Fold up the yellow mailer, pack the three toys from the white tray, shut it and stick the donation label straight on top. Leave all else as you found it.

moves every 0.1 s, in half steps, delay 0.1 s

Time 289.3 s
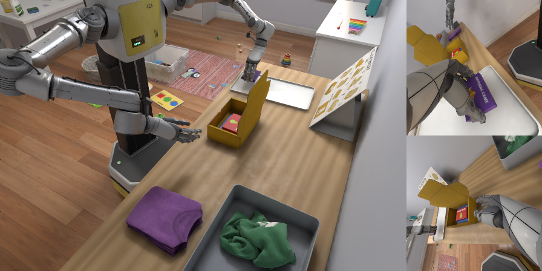C542 R479668462532526591576551459039t526588616i534639619m506648626r478640620e366601428 L561693587500600500545500589094t509506633i525396635m507396635r489396632e533623679

L470454387498504500500t500478502
L466470381498504500500t499478502
L463482378498504500500t499478502
L461490376498504500500t499478502r500505501
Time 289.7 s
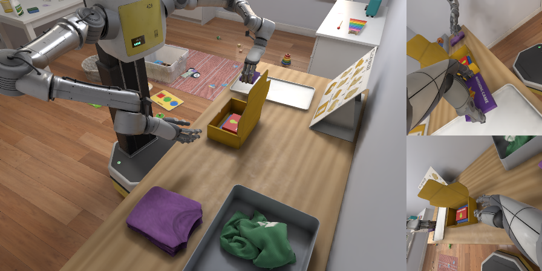C542 R479668462532526591576551459039t526588616i534639619m506648626r478640620e366601428 L556685566500600501547499588094t509506633i525396635m507396635r489396631e540630668

L459496376t499478502
L454500380t499478502
L452502381t499478502r500504500
L452504383t499478502
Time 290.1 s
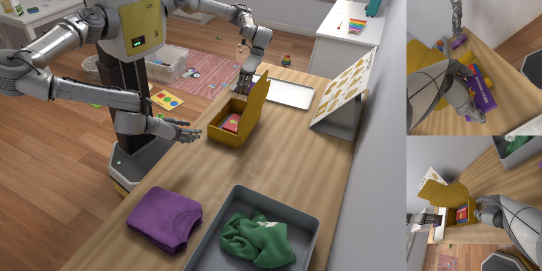C542 R479668462532526591576551459039t526588616i534639619m506648626r478640620e366600428 L548684540500600501549499587094t509506633i525396635m507396635r489396632e548642645

L452506385t499478502
L452506385t498478502
L452506385t498478502r500505501
L462506410t498478502
